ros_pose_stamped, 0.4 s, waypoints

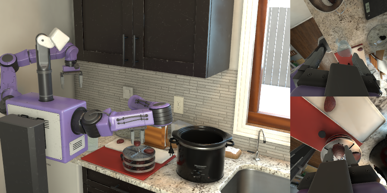R 418 -266 1045, 0 0 -100, 64 -77 0, 38. L 481 203 1276, 0 0 -100, 77 -64 0, 94. Base. Camera -1100 -1089 1780, 86 44 -27, 46 -89 1
right_pose: {position: {x: 0.4184, y: -0.2664, z: 1.0446}, orientation: {x: 0.940, y: 0.341, z: -0.001, w: 0.001}}
right_gripper: {position: 0.0381}
left_pose: {position: {x: 0.4811, y: 0.2027, z: 1.2761}, orientation: {x: -0.906, y: -0.423, z: 0.001, w: 0.001}}
left_gripper: {position: 0.0940}
base: {forward: 0.0000, left: 0.0000, turn_left: 0.000}

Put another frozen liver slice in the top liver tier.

right_pose: {position: {x: 0.4183, y: -0.2678, z: 1.0284}, orientation: {x: 0.941, y: 0.338, z: -0.001, w: 0.001}}
right_gripper: {position: 0.0333}
left_pose: {position: {x: 0.4805, y: 0.2023, z: 1.2764}, orientation: {x: -0.906, y: -0.423, z: 0.000, w: 0.001}}
base: {forward: 0.0000, left: 0.0000, turn_left: 0.001}
